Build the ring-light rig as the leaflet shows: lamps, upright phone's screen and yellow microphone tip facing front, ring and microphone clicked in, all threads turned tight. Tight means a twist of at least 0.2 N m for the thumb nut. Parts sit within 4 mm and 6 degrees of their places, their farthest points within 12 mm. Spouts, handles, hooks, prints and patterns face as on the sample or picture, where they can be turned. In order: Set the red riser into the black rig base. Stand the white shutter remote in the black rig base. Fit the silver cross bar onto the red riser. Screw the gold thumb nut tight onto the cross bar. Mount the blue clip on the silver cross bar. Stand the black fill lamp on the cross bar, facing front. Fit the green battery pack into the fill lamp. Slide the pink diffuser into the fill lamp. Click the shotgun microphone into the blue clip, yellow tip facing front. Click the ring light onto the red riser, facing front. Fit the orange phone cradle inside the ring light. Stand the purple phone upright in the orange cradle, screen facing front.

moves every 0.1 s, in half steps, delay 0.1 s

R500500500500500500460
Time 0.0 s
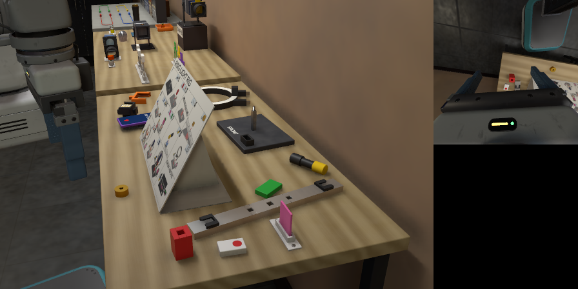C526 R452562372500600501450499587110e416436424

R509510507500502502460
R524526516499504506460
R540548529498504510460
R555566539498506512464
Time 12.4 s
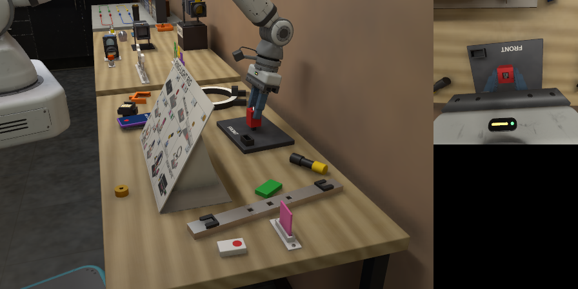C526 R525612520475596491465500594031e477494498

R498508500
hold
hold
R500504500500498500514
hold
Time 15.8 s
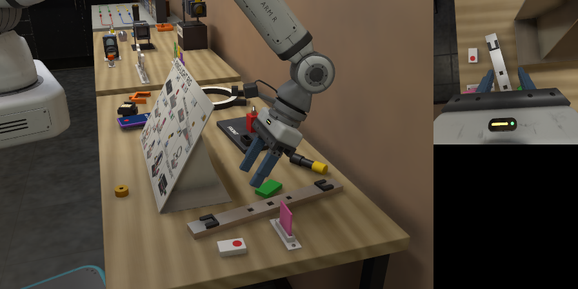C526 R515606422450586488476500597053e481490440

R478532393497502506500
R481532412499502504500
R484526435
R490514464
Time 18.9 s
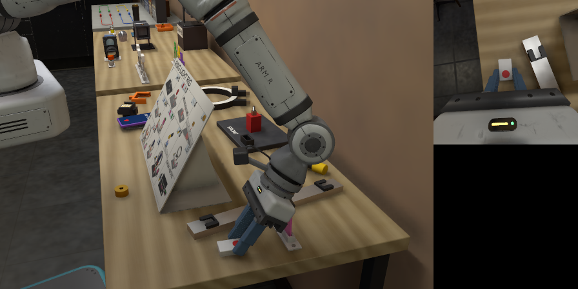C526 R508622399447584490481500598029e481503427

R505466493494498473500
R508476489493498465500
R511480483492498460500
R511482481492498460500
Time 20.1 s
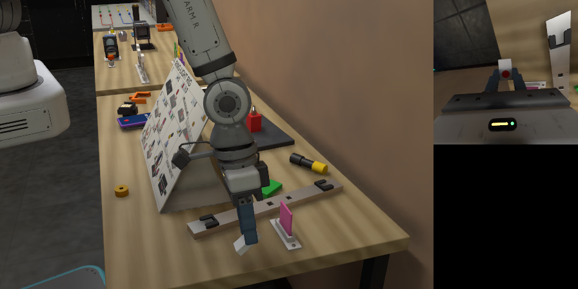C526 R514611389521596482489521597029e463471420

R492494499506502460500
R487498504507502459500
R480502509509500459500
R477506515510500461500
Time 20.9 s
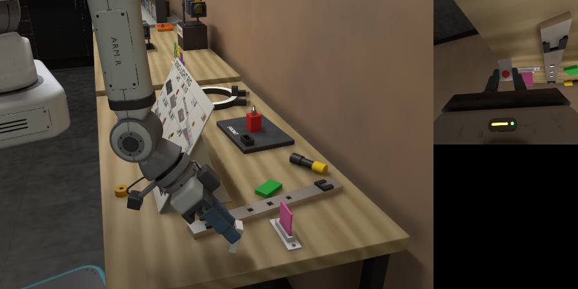C526 R507611394570572493499510600029e457479404

R484514522515498468500
R490522515512498476500
R497524508506498485500
R500522502
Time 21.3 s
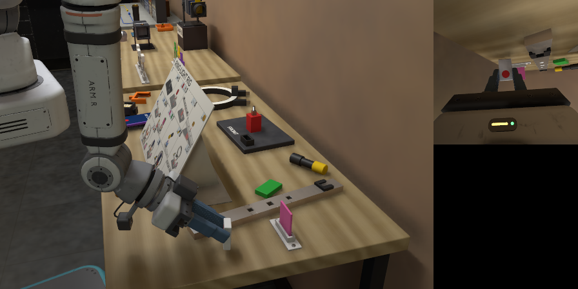C526 R504615398583556501498501600029e457490396

R500512502500500498500
hold
R500500500
hold
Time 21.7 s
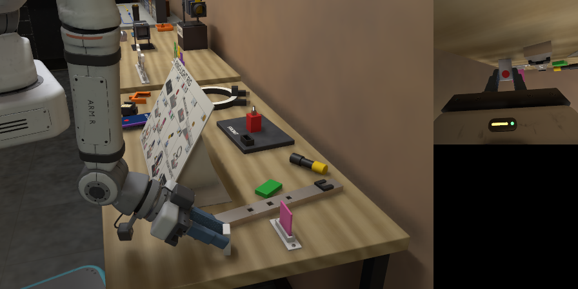C526 R504617398584554501498500600029e457492395

hold
R500502500
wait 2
R500502500500500500525
hold
R500502500
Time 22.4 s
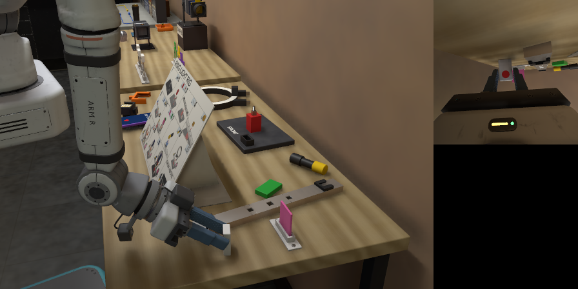C526 R504617398584554501498500600041e457493395

hold
hold
hold
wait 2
R496484499499500504500
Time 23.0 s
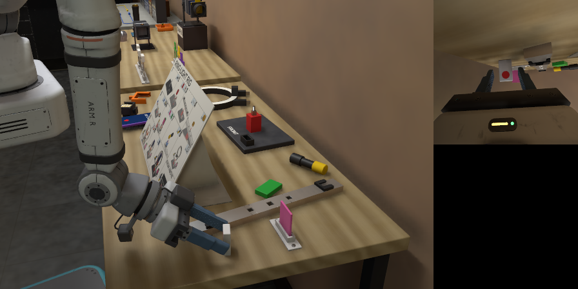C526 R504617398584554501498500600054e457493395

R492468499497500508500
R490468500495502517500
R492482501492506525500
R494488501489508531500
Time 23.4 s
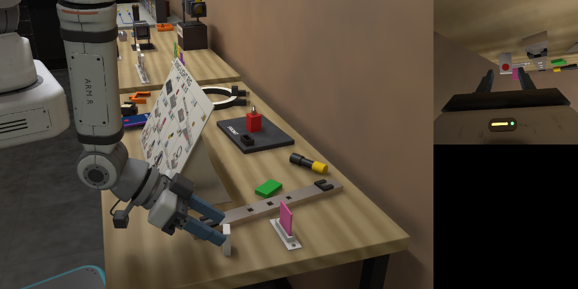C526 R502612398577563498500503600054e456482400

R494490501488510535500
R492488499488510539500
R494488497488510539500
R498488498490510537500
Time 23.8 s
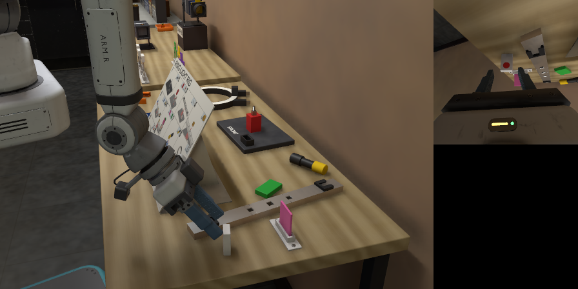C526 R501610398558580487505513599054e458471412

R502490498494508538500
R504492501498504540500
R506494501502500541500
R508494499506496539500
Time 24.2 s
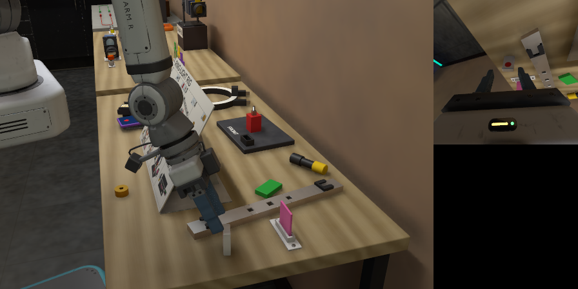C526 R502608398534593484504516599054e459465421

R507494497510496540500
R507494497512496538500
R506494499512498536500
R508496501516500529500
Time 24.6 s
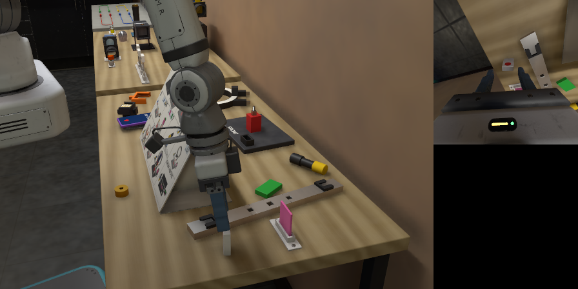C526 R503607397509599492498508600054e461466422

R506496503515502519500
R504498503511502508500
R500498502
hold
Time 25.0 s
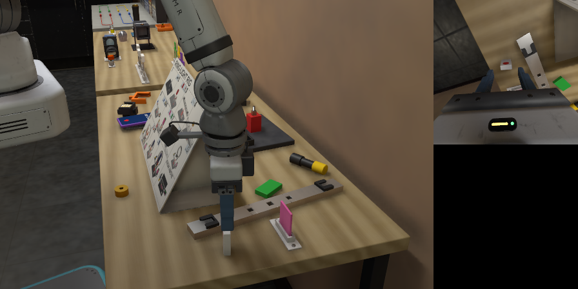C526 R504607398500600500498500600054e462469421

R500500500500500500500
hold
R500502500
R500514500
R498530500
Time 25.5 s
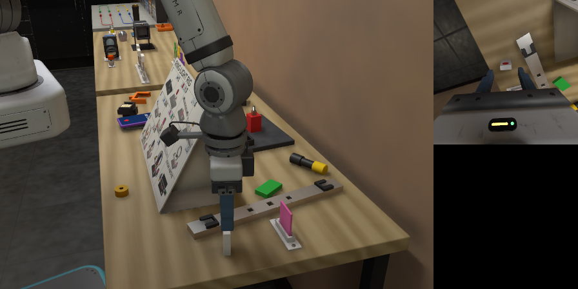C526 R504608398500600500498500600054e462469421

R498542500502498502500
R500546500
R500538500500500500500
R500528500
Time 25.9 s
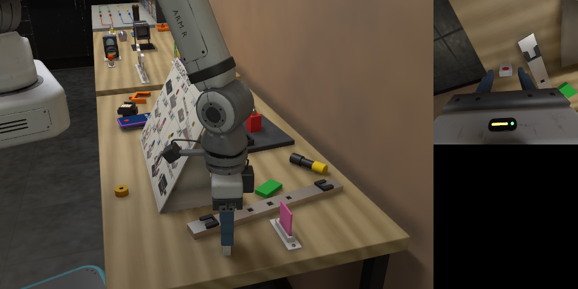C526 R504616398499600501498499600054e466476419

R500514500
R500504500
hold
hold
R500500500500500500494
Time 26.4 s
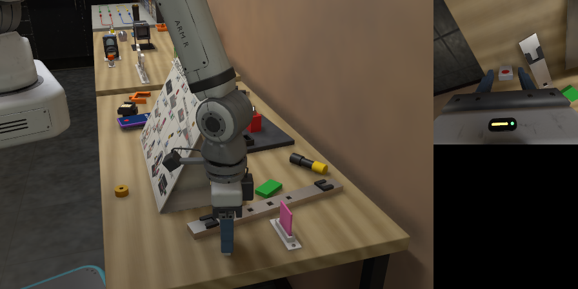C526 R504618398499600500498500600054e466477419

hold
hold
R500500500500500500494
R500500500500500500494
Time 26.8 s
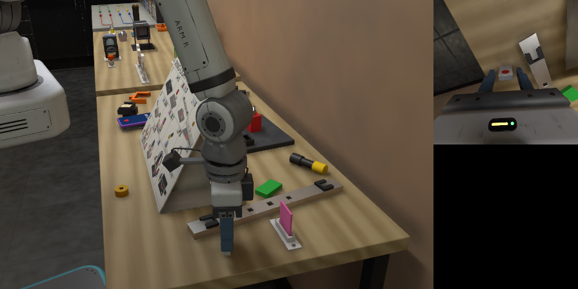C526 R504618398499600500498500600044e466477419

R500500500500500500494
R500498500500500500494
R500498500500500500494
R500500500500500500494
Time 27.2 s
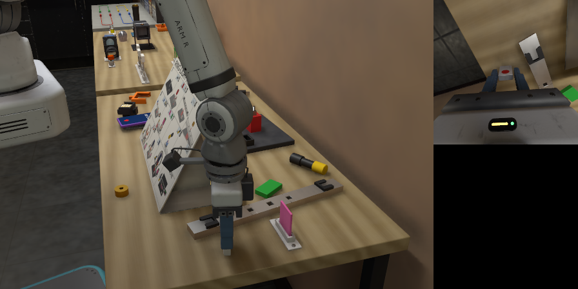C526 R504618398499600500498500600032e466477419

R500500500500500500494
R500500500500500500494
hold
R500500500500500500494
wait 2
R500482500
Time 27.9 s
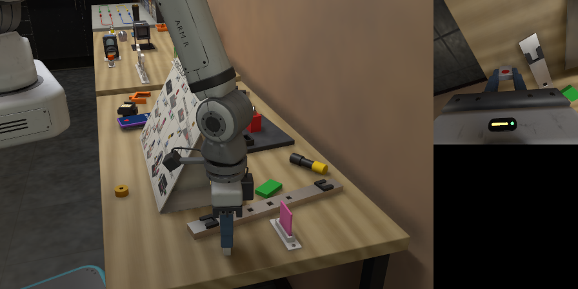C526 R504618398499600500498500600029e466477419

R502462502
R510442514502502502500
R517436531503502507500
R530434553503502509500
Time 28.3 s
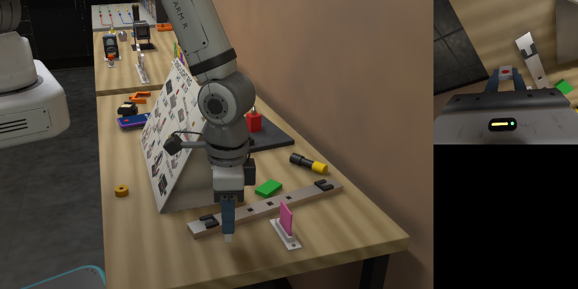C526 R506608401498600501499499600029e464470423

R537436573502502511500
R537442585502498511500
R532450592502494511500
R527460597503490507500
